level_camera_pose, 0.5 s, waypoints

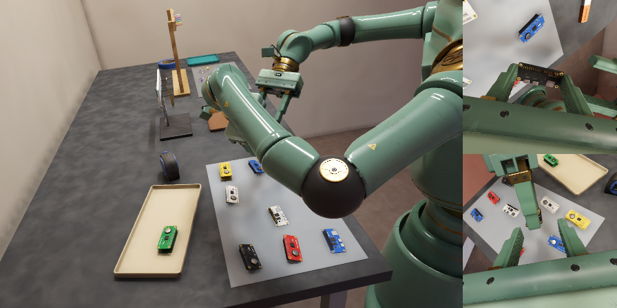R 54 378 769, -42 62 -66, -84 0 54, 52. L 32 414 714, 32 84 44, 43 -54 73, 64. Camera 537, -5 53 85, 100 9 0
R514595442458562434416500554052 L508603429532584544543446573064

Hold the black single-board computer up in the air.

R513596441457562434416500554052 L507601429536580547544440567054
